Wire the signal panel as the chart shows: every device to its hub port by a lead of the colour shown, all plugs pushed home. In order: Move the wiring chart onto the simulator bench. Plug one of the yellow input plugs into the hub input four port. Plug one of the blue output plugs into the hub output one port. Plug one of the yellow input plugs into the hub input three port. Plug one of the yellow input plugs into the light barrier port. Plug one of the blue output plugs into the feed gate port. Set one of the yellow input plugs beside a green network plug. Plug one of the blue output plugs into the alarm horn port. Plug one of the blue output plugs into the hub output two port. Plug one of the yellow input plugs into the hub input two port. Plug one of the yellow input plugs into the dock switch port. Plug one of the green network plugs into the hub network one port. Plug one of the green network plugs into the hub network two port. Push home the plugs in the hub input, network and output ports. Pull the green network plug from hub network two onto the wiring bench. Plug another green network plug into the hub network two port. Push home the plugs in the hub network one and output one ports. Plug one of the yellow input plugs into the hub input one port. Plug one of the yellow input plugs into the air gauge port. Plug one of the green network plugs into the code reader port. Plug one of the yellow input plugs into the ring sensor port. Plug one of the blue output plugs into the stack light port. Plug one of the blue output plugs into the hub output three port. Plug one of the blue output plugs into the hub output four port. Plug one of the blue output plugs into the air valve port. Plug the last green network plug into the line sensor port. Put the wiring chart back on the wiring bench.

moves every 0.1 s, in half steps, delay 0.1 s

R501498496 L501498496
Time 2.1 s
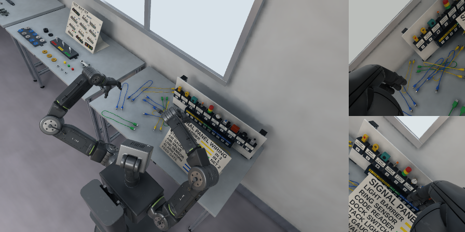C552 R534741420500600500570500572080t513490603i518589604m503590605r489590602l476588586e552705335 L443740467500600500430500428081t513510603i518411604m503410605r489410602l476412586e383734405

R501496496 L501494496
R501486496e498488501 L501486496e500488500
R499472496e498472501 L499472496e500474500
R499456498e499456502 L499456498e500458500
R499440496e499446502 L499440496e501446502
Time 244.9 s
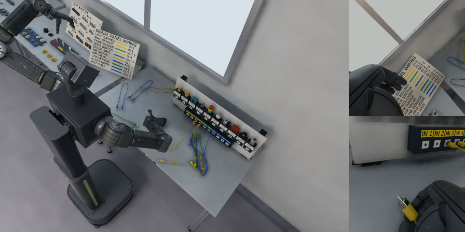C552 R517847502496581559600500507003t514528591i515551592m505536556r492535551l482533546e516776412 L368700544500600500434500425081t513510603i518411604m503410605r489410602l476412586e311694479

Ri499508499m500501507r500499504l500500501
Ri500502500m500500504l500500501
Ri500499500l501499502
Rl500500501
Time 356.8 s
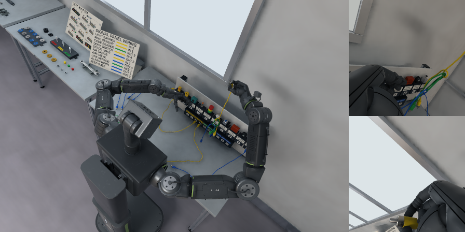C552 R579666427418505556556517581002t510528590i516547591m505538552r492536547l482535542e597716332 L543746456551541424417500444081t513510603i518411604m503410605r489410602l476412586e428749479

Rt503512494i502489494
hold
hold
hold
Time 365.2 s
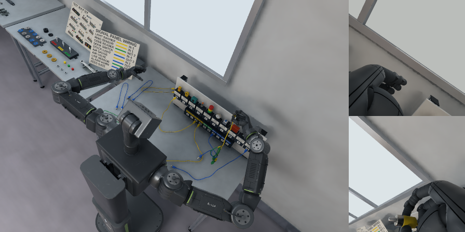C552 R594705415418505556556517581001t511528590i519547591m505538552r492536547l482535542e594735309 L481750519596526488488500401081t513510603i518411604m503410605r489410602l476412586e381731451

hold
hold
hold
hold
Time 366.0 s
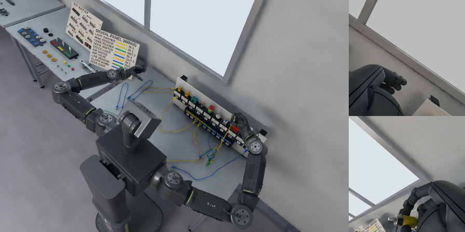C552 R596714417418505556556517581001t511528590i519547591m505538552r492536547l482535542e594737308 L480750519596526488488500401081t513510603i518411604m503410605r489410602l476412586e381731451

R457472479500500500500e490484474
R468548507t505513494e495506488 L496498496
R510524505e502506506
R546448486
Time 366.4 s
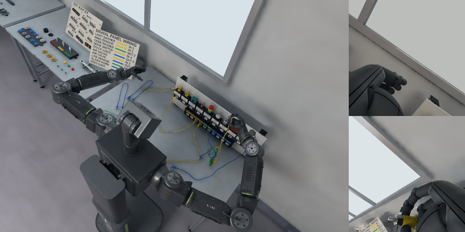C552 R591714415418506556556517581001t512528590i519547591m505538552r492536547l482535542e593736305 L480750519596526488488500401081t513510603i518411604m503410605r489410602l476412586e381731451

R551476495
R526550514
R483522502
R455434473
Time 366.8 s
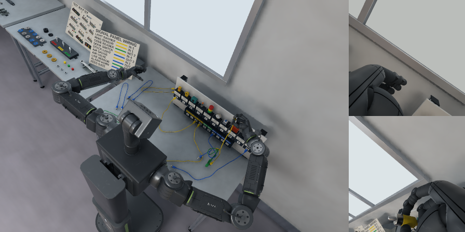C552 R597715416417505556556517581001t512528590i519547591m505538552r492536547l482535542e594737308 L481750519596526488488500401081t513510603i518411604m503410605r489410602l476412586e381731451

R465400472
R488434492
R505478509
hold
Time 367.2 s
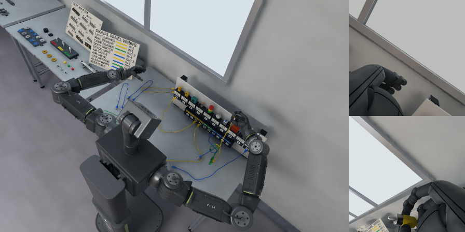C552 R593704414418506556556517581001t512528590i520547592m505538552r492536547l482535542e593735307 L480750519596526488488500401081t513510603i518411604m503410605r489410602l476412586e381731451

hold
hold
hold
hold
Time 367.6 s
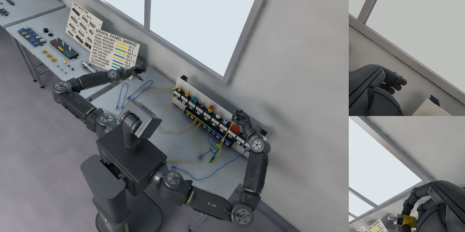C552 R594705415417505556556517581001t512528590i520547592m505538552r492536547l482535542e594735309 L481750519596526488488500401081t513510603i518411604m503410605r489410602l476412586e381731451

hold
Rt505512494i498489494
hold
hold
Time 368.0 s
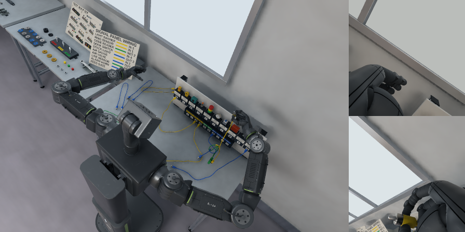C552 R594705415418505556556517581002t513528590i518548592m505538552r492536547l482535542e594735309 L481750519596526488488500401081t513510603i518411604m503410605r489410602l476412586e381731451

hold
hold
hold
hold
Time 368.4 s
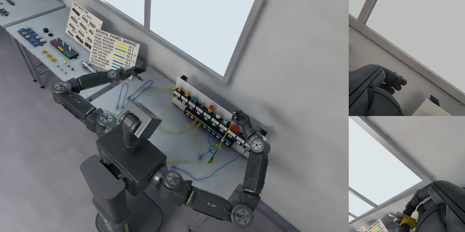C552 R594705415418505556556517581002t514528590i517548592m505538552r492536547l482535542e594735309 L481750519596526488488500401081t513510603i518411604m503410605r489410602l476412586e381731451

hold
hold
hold
hold
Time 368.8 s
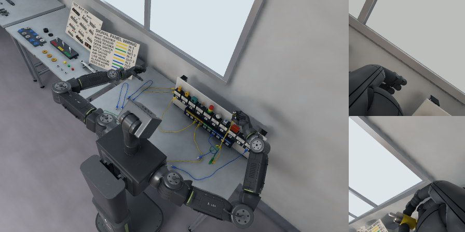C552 R594705415418505556556517581002t514528590i517548592m505538552r492536547l482535542e594735309 L481750519596526488488500401081t513510603i518411604m503410605r489410602l476412586e381731451

hold
hold
hold
hold
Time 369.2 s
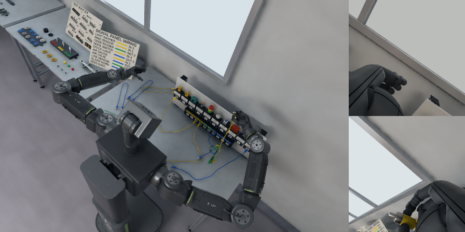C552 R594705415418505556556517581002t514528590i517548592m505538552r492536547l482535542e594735309 L481750519596526488488500401081t513510603i518411604m503410605r489410602l476412586e381731451

hold
Rt502512494i501488492
hold
hold
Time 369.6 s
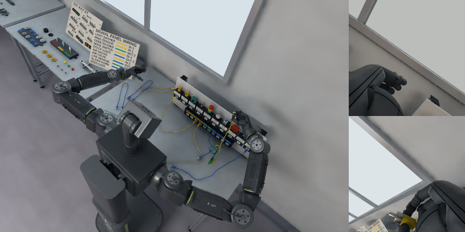C552 R594705415418505556556517581002t514528590i516548592m505538552r492536547l482535542e594735309 L481750519596526488488500401081t513510603i518411604m503410605r489410602l476412586e381731451

hold
hold
Rt501512495
hold
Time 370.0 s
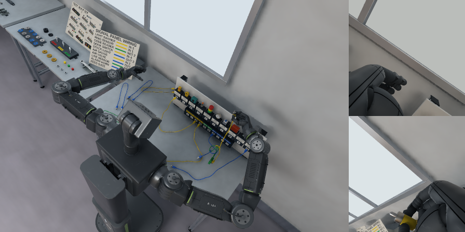C552 R594705415418505556556517581002t514528590i515548592m505538552r492536547l482535542e594735309 L481750519596526488488500401081t513510603i518411604m503410605r489410602l476412586e381731451

hold
hold
hold
hold
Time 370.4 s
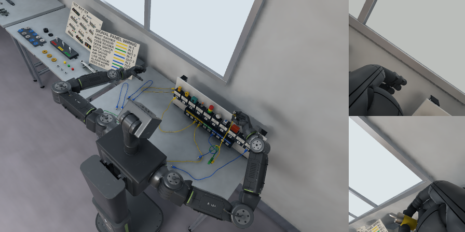C552 R594705415418505556556517581002t513528590i515548592m505538552r492536547l482535542e594735309 L481750519596526488488500401081t513510603i518411604m503410605r489410602l476412586e381731451

hold
Rt501512495i503487492
hold
hold
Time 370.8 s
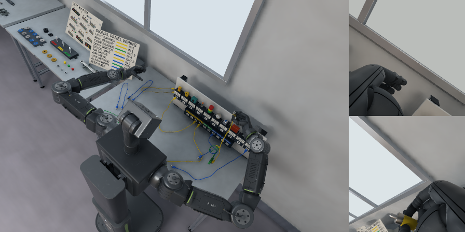C552 R594705415418505556556517581002t512528590i515548592m505538552r492536547l482535542e594735309 L481750519596526488488500401081t513510603i518411604m503410605r489410602l476412586e381731451

hold
hold
hold
hold
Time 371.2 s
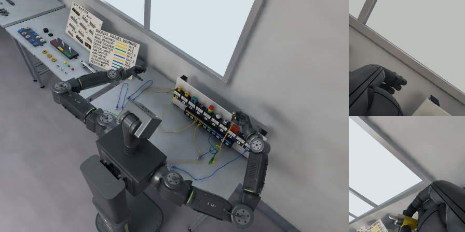C552 R594705415418505556556517581002t511528590i515548592m505538552r492536547l482535542e594735309 L481750519596526488488500401081t513510603i518411604m503410605r489410602l476412586e381731451

hold
hold
hold
hold
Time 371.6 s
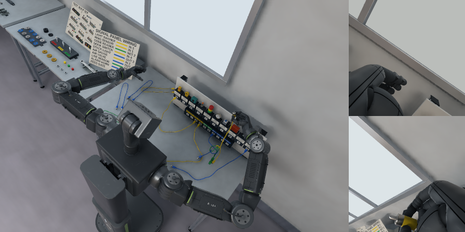C552 R594705415418505556556517581002t511528590i515548592m505538552r492536547l482535542e594735309 L481750519596526488488500401081t513510603i518411604m503410605r489410602l476412586e381731451

hold
hold
hold
hold
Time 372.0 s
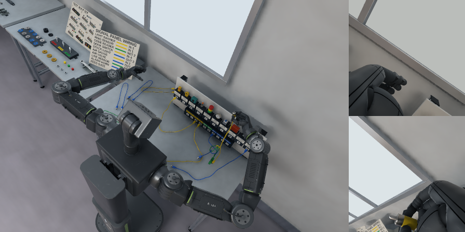C552 R594705415418505556556517581002t511528590i515548592m505538552r492536547l482535542e594735309 L481750519596526488488500401081t513510603i518411604m503410605r489410602l476412586e381731451

hold
Rt502512494i503487491
hold
hold
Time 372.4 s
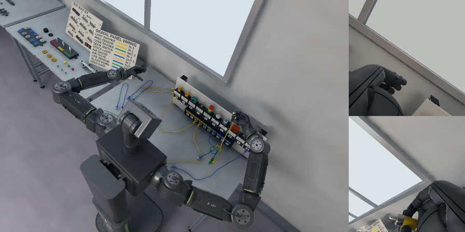C552 R594705415418505556556517581002t510528590i515547592m505538552r492536547l482535542e594735309 L481750519596526488488500401081t513510603i518411604m503410605r489410602l476412586e381731451

hold
hold
hold
hold
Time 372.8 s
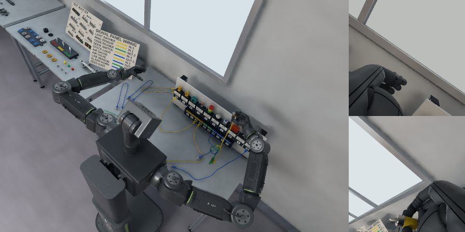C552 R594705415418505556556517581002t509528590i516547591m505538552r492536547l482535542e594735309 L481750519596526488488500401081t513510603i518411604m503410605r489410602l476412586e381731451

R500530494499498499500
R503560492496498496500e491508478
R504588489495496494500e489510472
R502598487493496493500
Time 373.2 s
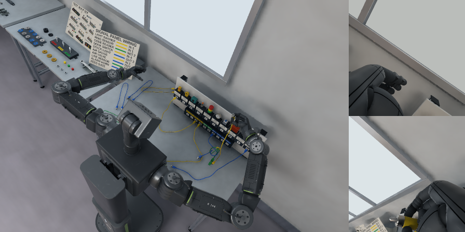C552 R594709415417507556556517581002t509528590i516547591m505538552r492536547l482535542e594736308 L481750519596526488488500401081t513510603i518411604m503410605r489410602l476412586e381731451

R498602491493494493500
R492602497493494493500
R481604506492494491500
R471604512491494492500i502488493
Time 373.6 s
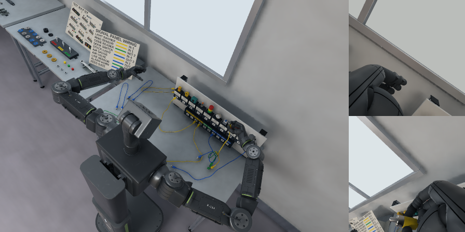C552 R594725414416511553554518582002t509528590i516547591m505538552r492536547l482535542e592738304 L481750519596526488488500401081t513510603i518411604m503410605r489410602l476412586e381731451

R459602520492494491500
R450598528492494491500
R444594533492494491500i501490494
R441592536492494491500
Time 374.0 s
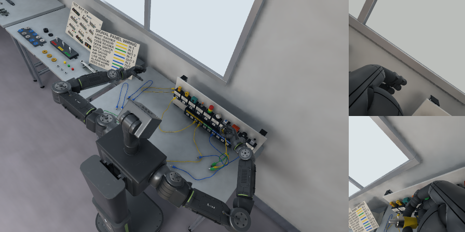C552 R588741417415517550553519583001t509528590i517546591m505538552r492536547l482535542e592741304 L481750519596526488488500401081t513510603i518411604m503410605r489410602l476412586e381731451

R440592537493496493500
R438592536493496493500
R438592536493496493500
R437590537492494491500e509524540
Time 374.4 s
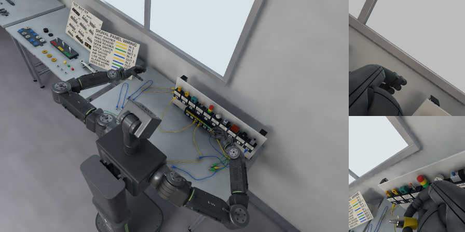C552 R579755423415522547551520584002t509528590i516547591m505538552r492536547l482535542e593746308 L481750519596526488488500401081t513510603i518411604m503410605r489410602l476412586e381731451

R434588537492494491500
R431584537494494490500
R428582537494494490500
R427580538494496490500
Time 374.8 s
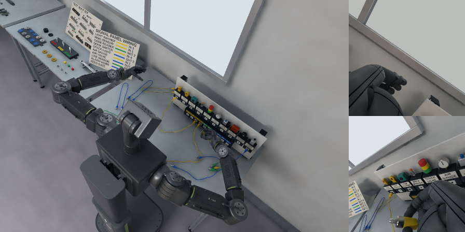C552 R570769429414528543549521584002t509528590i516547591m505538552r492536547l482535542e594750314 L481750519596526488488500401081t513510603i518411604m503410605r489410602l476412586e381731451

R424578538492496491500
R423578539493496493500
R423576539493494493500
R424576538495494491500
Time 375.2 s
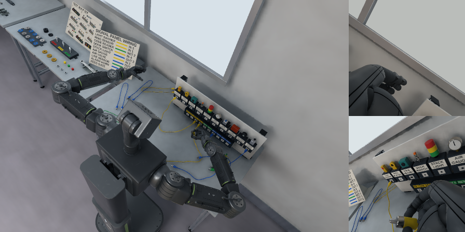C552 R558781436415533540548522585002t509528590i516547591m505538552r492536547l482535542e595754323 L481750519596526488488500401081t513510603i518411604m503410605r489410602l476412586e381731451

R436566533495496491500e498522564
R447552525496496493500e497518551
R468532515
R481516506
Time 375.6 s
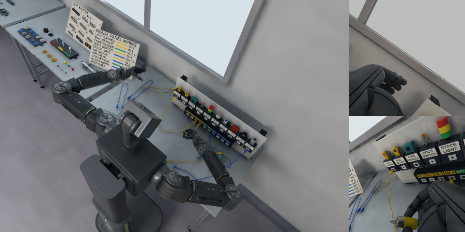C552 R549792441415537537547522585002t509528590i516547591m505538552r492536547l482535542e595758333 L481751519596526488488500401081t513510603i518411604m503410605r489410602l476412586e381731451

Rt504509496i501492496
Rt505506498i501495498
hold
R500500497
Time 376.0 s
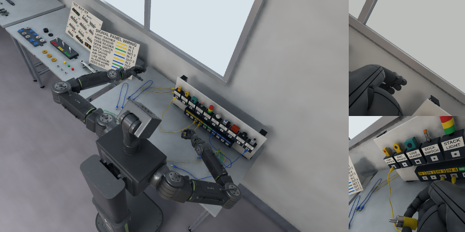C552 R547793442415538536547522586003t510527591i515547592m505538552r492536547l482535542e594758335 L481750519596526488488500401081t513510603i518411604m503410605r489410602l476412586e381731451

Rt502507497
hold
hold
hold
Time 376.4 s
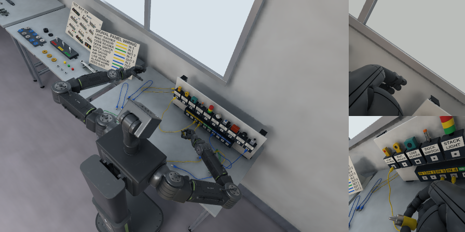C552 R547793442415538536547522586003t511527590i516547592m505538552r492536547l482535542e594759335 L481750519596526488488500401081t513510603i518411604m503410605r489410602l476412586e381731451

hold
hold
hold
R500498497
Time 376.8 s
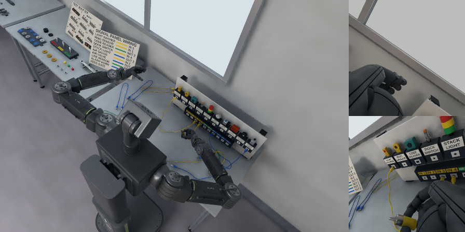C552 R547793442415538536547522586003t511527590i516547592m505538552r492536547l482535542e594759335 L481750519596526488488500401081t513510603i518411604m503410605r489410602l476412586e381731451

R502498496 B500501500
R505498493 B500503500
R506498492 B500504500
R506498492 B500504500
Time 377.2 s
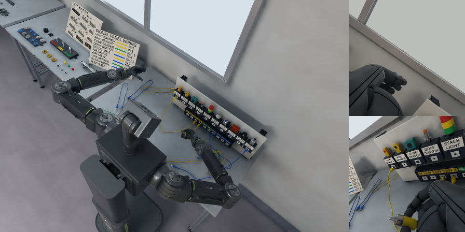C552 R547793442415538536547522586003t511527590i516547592m505538552r492536547l482535542e594758335 L480750519596526488488500401081t513510603i518411604m503410605r489410602l476412586e381731451

R508498491 B500505500
R511500488 B500506500
R512500487 B500507500
R512500484 B500507500
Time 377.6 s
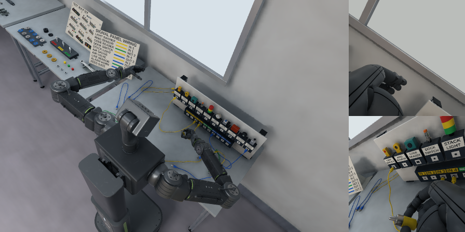C552 R547793442415538536547522586003t511527590i516547592m505538552r492536547l482535542e593758335 L479750521596526488488500401081t513510603i518411604m503410605r489410602l476412586e379731453

R514500482 B500508500
R517498483 B500509500
R520498480 B500510500
R520498480 B499510500
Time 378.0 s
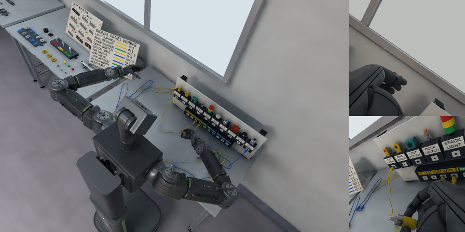C552 R547793442415538536547522586003t511527590i516548592m505538552r492536547l482535542e591757335 L476750523596526488488500401081t513510603i518411604m503410605r489410602l476412586e377731455

R521498479 B499511500
R524498476 B500512500
R524498476 B500513500
R527500476 B500513500
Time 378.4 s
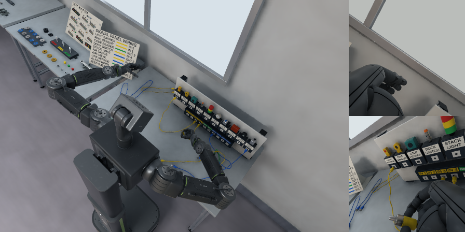C552 R547793442415538536547522586003t511527590i516548592m505538552r492536547l482535542e587757334 L472750526596526488488500401081t513510603i518411604m503410605r489410602l476412586e373731458

R528500475 B500514500
R529498472 B500515500
R530500471 B500515500
R530498471 B500515500
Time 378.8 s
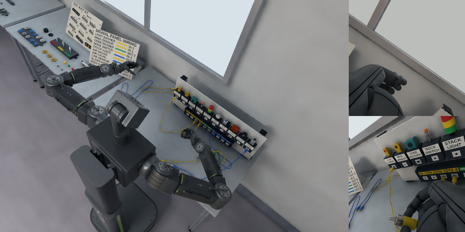C552 R547793442415538536547522586003t511527590i516548592m505538552r492536547l482535542e582757333 L468750530596526488488500401081t513510603i518411604m503410605r489410602l476412586e369731461

R532498469 B499516500
R533500468 B499517500
R533498468500500500500 B500517500
R533498468 B500517500
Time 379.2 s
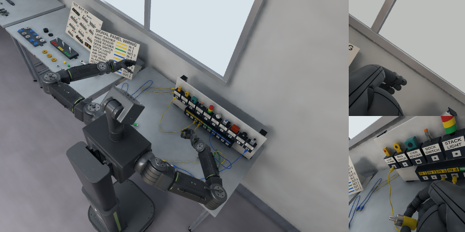C552 R546793442415538536547522586003t511527590i516548592m505538552r492536547l482535542e576757333 L463750534596526488488500401081t513510603i518411604m503410605r489410602l476412586e364731466

R536500468e496490474 B500517500
R537500467 B500518500
R536498465 B500518500
R536498465 B499518500
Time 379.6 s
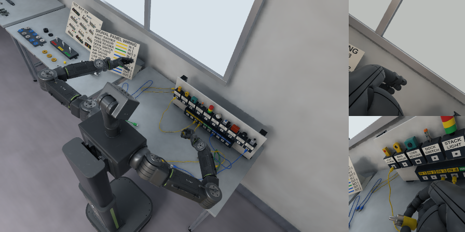C552 R547793442415538537547522585003t511527590i516548592m505538552r492536547l482535542e570756333 L458750539596526488488500401081t513510603i518411604m503410605r489410602l476412586e359731470

R536498465 B499518500
R536498465 B500519499
R539500466 B500519499
R537500467 B500518500
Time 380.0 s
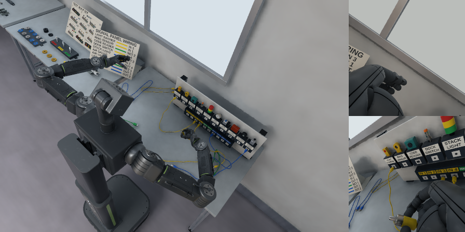C552 R546793442415538537547522585003t511527590i516548592m505538552r492536547l482535542e563755334 L452750544596526488488500401081t513510603i518411604m503410605r489410602l476412586e353731475

R537500467 B499518500
R538498464 B499518500
R536498465 B500518500
R536498465 B500518500
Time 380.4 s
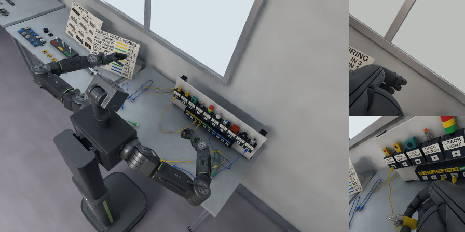C552 R546793442415538537547522585003t511527590i516548592m505538552r492536547l482535542e556754335 L446750549596526488488500401081t513510603i518411604m503410605r489410602l476412586e347731480

R537500467 B500518500
R536500468 B499518500
R535498467 B500517500
R535500467 B500517500
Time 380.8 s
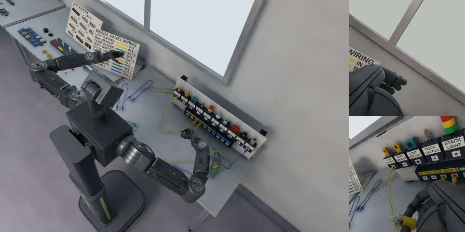C552 R547793442415538537547522585003t511527590i516548592m505538552r492536547l482535542e550752338 L441750554596526488488500401081t513510603i518411604m503410605r489410602l476412586e342731485

R535500467 B500517500
R534500469 B499516500
R530498471 B499515500
R530498471 B500515500
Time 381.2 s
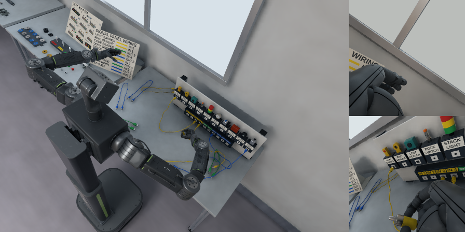C552 R547793442415538537547522585003t511527590i516548592m505538552r492536547l482535542e544751341 L436750558596526488488500401081t513510603i518411604m503410605r489410602l476412586e337731490

R530498471 B500515500
R530500473 B500514500
R527500473 B500514500
R526500475 B500513500
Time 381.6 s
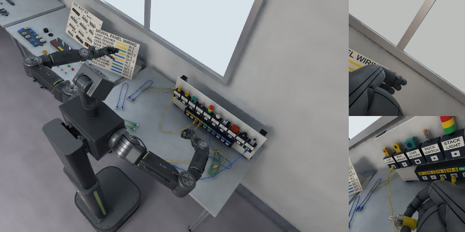C552 R547793442415538537547522585003t511527590i516548592m505538552r492536547l482535542e539751343 L431750562596526488488500401081t513510603i518411604m503410605r489410602l476412586e332731494

R524500476 B499512500
R523498477 B499511500
R523498477 B500511500
R521498479 B500510500
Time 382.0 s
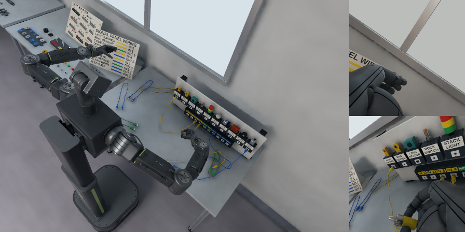C552 R547793442415538537547522585003t511527590i516548592m505538552r492536547l482535542e535750346 L427750565596526488488500401081t513510603i518411604m503410605r489410602l476412586e328731497

R521500481 B500510500
R517500483 B500509500
R515498484 B500508500
R514498485 B500506500
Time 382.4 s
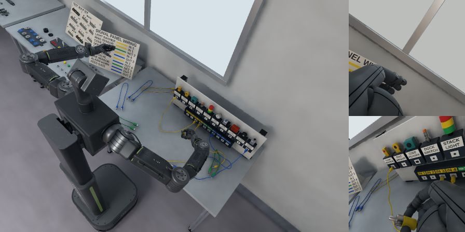C552 R547793442415538537547522585003t511527590i516548592m505538552r492536547l482535542e532750348 L424750568596526488488500401081t513510603i518411604m503410605r489410602l476412586e325731500

R514498485 B500506500
R512500487 B500505500
R509500489 B500505500
R506498492 B500503500
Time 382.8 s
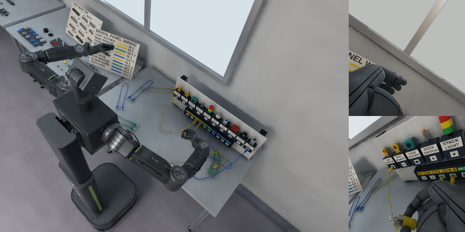C552 R548793441415538537547522585003t511527590i516548592m505538552r492536547l482535542e530750350 L423750569596526488488500401081t513510603i518411604m503410605r489410602l476412586e323731501

R505498493 B500503500
hold
hold
R500500497
